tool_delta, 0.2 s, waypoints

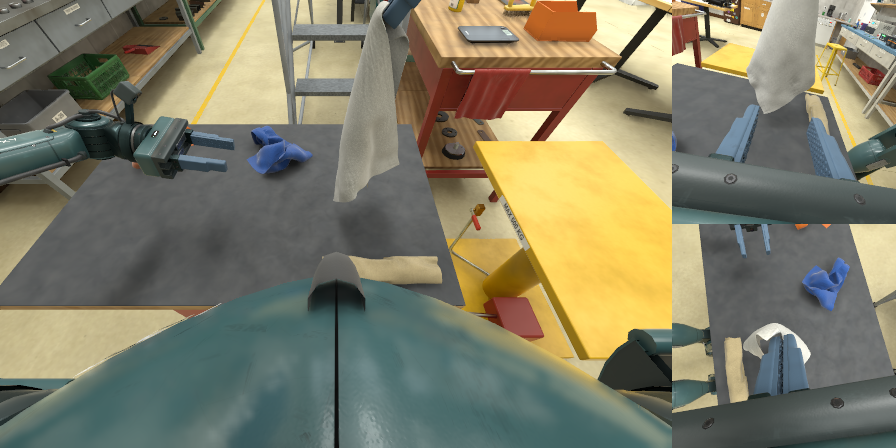R 72 97 386, -58 81 14, 0 -17 99, 2. L -207 300 372, 98 18 1, 1 0 -100, 50. Base. Head 0 54. Camera 1299, 0 81 58, 100 0 0

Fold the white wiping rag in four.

R500500500500500500498 B500500500
